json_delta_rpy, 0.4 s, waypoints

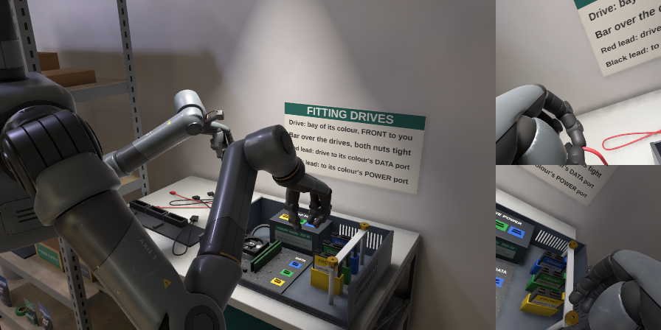R 536 -201 221, 0 1 -100, 100 -2 0, 26, tips 17 25 123, 25 68 124, 6 68 124, -13 40 67. L 606 247 236, 16 -14 -98, -81 -58 -5, 0, tips 17 -38 107, 24 -50 109, 6 -45 65, -13 -42 58. Base. Camera 10 -790 636, 51 79 -34, 83 -55 -3

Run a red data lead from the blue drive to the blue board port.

{"right": {"position": {"x": 14.1, "y": 83.5, "z": 2.2}, "rotation": {"roll": 4.1, "pitch": 1.4, "yaw": -4.2}, "grip": 0.27, "thumb": {"thumb_x": 0.1, "thumb_y": -0.1, "thumb_z": 0.0}, "index": {"index_x": -0.1, "index_y": 0.1, "index_z": -0.1}, "middle": {"middle_x": 0.0, "middle_y": 0.3, "middle_z": -0.2}, "ring": {"ring_x": 0.0, "ring_y": 0.1, "ring_z": 0.0}}, "left": {"position": {"x": -19.5, "y": 28.3, "z": 49.0}, "rotation": {"roll": -3.0, "pitch": -3.1, "yaw": 2.6}, "thumb": {"thumb_x": 0.1, "thumb_y": -3.0, "thumb_z": -1.0}, "index": {"index_x": 0.1, "index_y": 2.9, "index_z": -2.0}, "middle": {"middle_x": 0.0, "middle_y": 0.5, "middle_z": 0.4}, "ring": {"ring_x": 0.2, "ring_y": 0.7, "ring_z": 0.0}}}
